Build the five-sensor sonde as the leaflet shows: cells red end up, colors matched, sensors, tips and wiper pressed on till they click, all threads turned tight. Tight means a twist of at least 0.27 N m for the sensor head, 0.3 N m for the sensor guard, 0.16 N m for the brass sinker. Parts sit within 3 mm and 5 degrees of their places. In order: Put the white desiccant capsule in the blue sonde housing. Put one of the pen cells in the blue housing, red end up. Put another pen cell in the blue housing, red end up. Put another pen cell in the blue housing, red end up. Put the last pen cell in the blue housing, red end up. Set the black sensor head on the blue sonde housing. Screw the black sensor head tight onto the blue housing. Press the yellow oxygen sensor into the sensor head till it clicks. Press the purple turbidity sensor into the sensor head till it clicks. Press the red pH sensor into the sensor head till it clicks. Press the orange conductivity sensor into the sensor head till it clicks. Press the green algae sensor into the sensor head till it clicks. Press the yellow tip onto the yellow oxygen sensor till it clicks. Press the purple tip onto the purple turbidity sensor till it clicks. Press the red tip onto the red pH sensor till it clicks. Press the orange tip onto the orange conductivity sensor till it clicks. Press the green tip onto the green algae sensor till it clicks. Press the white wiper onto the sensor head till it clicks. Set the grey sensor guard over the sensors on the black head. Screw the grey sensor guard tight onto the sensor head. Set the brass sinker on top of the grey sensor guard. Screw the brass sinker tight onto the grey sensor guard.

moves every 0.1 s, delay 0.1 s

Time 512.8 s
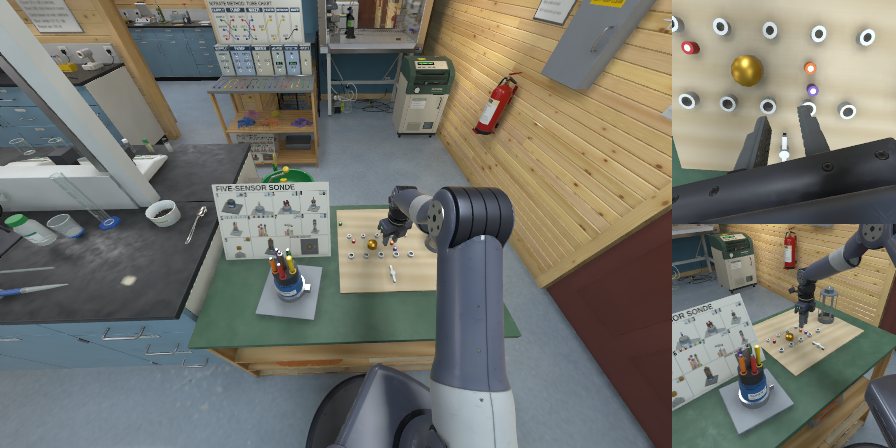C548 R551672379498600502593501536032e551564309 E533549

R514525505499506499500
R505515501
R501505499
hold
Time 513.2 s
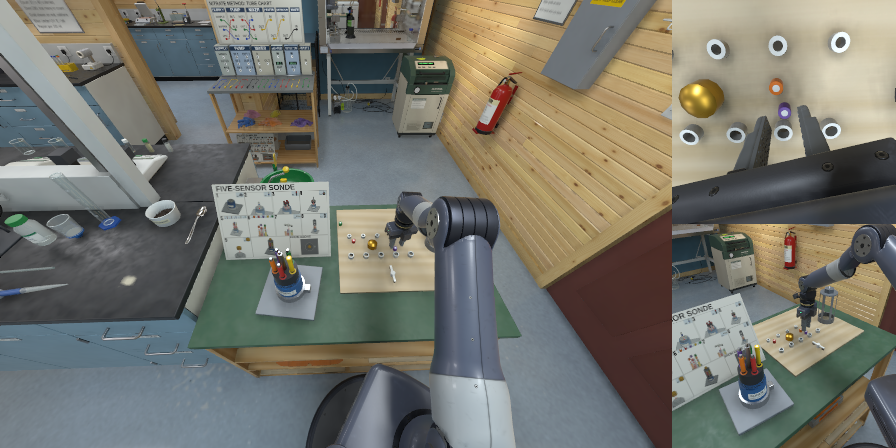C548 R558682382500600500596500527032e554574314 E533549

hold
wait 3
R499499499
hold
hold
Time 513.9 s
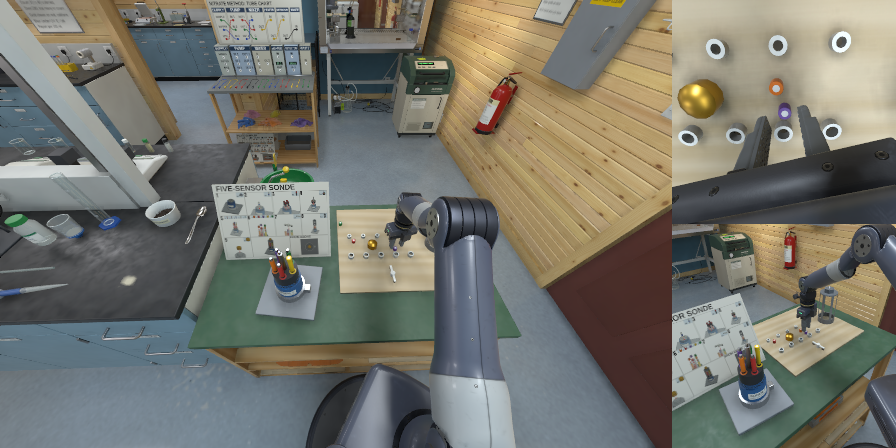C548 R558683382500600500596500527032e554574314 E533549

hold
R501505498
R501512498
R501515499
